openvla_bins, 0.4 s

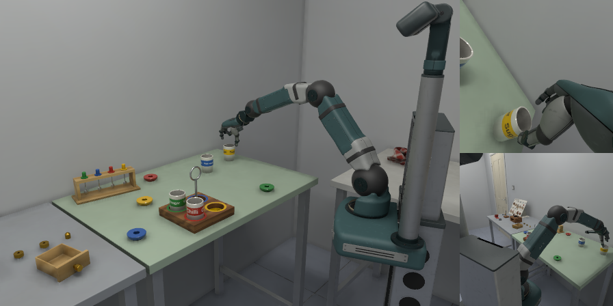R -3 -59 1834, -3 80 60, -79 -39 47, 44, tips 15 6 125, 15 87 125, 6 43 74. Base. Camera 614, 0 -95 -31

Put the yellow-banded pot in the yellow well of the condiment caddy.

128 151 136 128 128 128 105 128 131 128 128 124 128 128 128 128 128 128 128
